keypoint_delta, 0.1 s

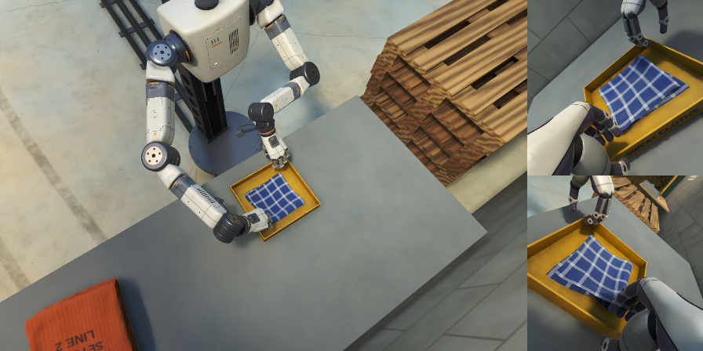R -12 1143 314, 0 100 0, 84 0 54, 34, tips 15 21 124, 21 70 126, 4 70 125, -13 71 122, -28 73 109. L 51 1144 569, 0 100 1, -54 -1 84, 32, tips 15 -23 124, 21 -70 126, 4 -72 125, -12 -70 122, -27 -72 109. Base. Camera 2006, 2 91 40, 100 -2 0

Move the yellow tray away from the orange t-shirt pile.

R500506500504501502496501497t500502499i500499499m500499500r500501500l500498500 L500506500502500496497500504t500497499i500504499m500503500r500500500l500500500
